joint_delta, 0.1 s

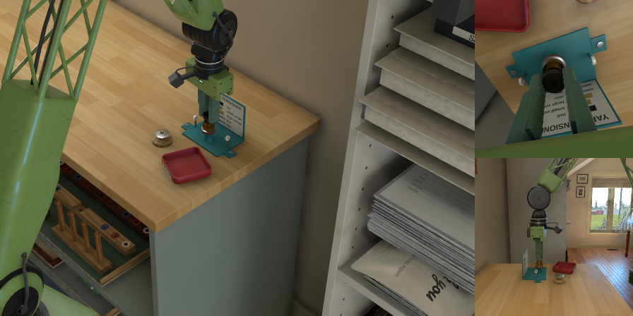R joints 5 25 121 0 34 -168, 684 -54 63, 0 0 -100, 30 95 0, 23. Torso joints 470. Camera -538 -833 1130, 67 39 -63, 52 -86 3

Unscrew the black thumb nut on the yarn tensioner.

R500500500501500639515
